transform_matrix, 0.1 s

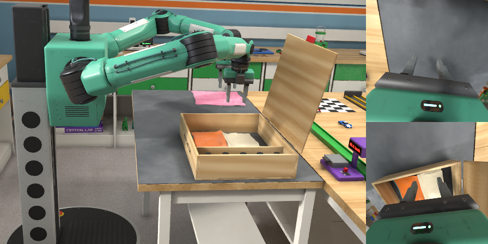R 652 -39 152, 0 9 -100, 100 -8 -1, 53. L 669 182 151, -1 -9 -100, -100 7 1, 53. Base. Camera 198 -1671 628, 14 93 -33, 99 -13 5
right matrix: 0.076 0.997 0.001 0.652 0.993 -0.076 0.089 -0.039 0.089 -0.006 -0.996 0.152; gripper: 0.053
left matrix: -0.067 -0.998 -0.011 0.669 -0.994 0.068 -0.090 0.182 0.090 0.005 -0.996 0.151; gripper: 0.053
base: 0.000 0.000 0.000

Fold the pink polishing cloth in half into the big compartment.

right matrix: 0.074 0.997 0.005 0.666 0.993 -0.074 0.092 0.007 0.092 -0.001 -0.996 0.147
left matrix: -0.073 -0.997 -0.011 0.684 -0.993 0.074 -0.088 0.229 0.089 0.005 -0.996 0.146
